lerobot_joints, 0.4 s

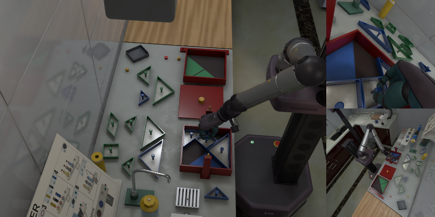R joints -81 60 -42 125 -15 -21 72, 400 236 44, 0 0 -100, 99 13 0, 3, tips 15 34 124, 16 59 126, 7 45 63, -10 43 56, -22 41 51. Torso joints 745. Base. Camera 488 1201 1363, 7 -64 -76, -99 -10 0
{"j1.pos": -81.1, "j2.pos": 60.0, "j3.pos": -42.3, "j4.pos": 124.8, "j5.pos": -15.2, "j6.pos": -20.9, "j7.pos": 72.4, "grip.pos": 3, "thumb_x.pos": 14.9, "thumb_y.pos": 33.6, "thumb_z.pos": 124.3, "index_x.pos": 15.7, "index_y.pos": 58.7, "index_z.pos": 125.7, "middle_x.pos": 6.6, "middle_y.pos": 45.2, "middle_z.pos": 62.7, "ring_x.pos": -10.0, "ring_y.pos": 43.1, "ring_z.pos": 55.8, "little_x.pos": -21.7, "little_y.pos": 41.4, "little_z.pos": 51.2, "t1.pos": 744.7, "forward.pos": 0.0, "left.pos": 0.0, "turn_left.pos": 0.0}

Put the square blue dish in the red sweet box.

{"j1.pos": -81.3, "j2.pos": 59.6, "j3.pos": -42.4, "j4.pos": 125.0, "j5.pos": -15.3, "j6.pos": -20.7, "j7.pos": 72.3, "grip.pos": 9, "thumb_x.pos": 14.9, "thumb_y.pos": 29.2, "thumb_z.pos": 124.4, "index_x.pos": 14.6, "index_y.pos": 63.5, "index_z.pos": 125.1, "middle_x.pos": 6.6, "middle_y.pos": 45.2, "middle_z.pos": 62.7, "ring_x.pos": -10.1, "ring_y.pos": 43.3, "ring_z.pos": 55.5, "little_x.pos": -21.1, "little_y.pos": 40.7, "little_z.pos": 51.2, "t1.pos": 744.6, "forward.pos": 0.0, "left.pos": 0.0, "turn_left.pos": 0.0}
